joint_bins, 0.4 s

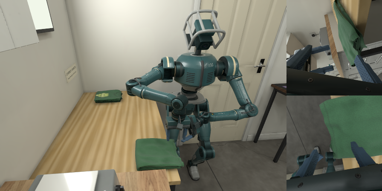R joints 81 46 -83 98 -96 92 -134, 481 -217 902, 0 -1 -100, 9 -100 1, 75. L joints 42 17 -88 103 -43 -28 149, 400 -171 873, 54 -84 -7, 36 30 -88, 100. Torso joints 360. Base. Camera 1111 -388 1458, -90 1 -44, 1 100 -2

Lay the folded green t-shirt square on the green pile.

129 128 128 128 129 129 128 174 114 124 129 126 149 86 151 231 127 128 128 128
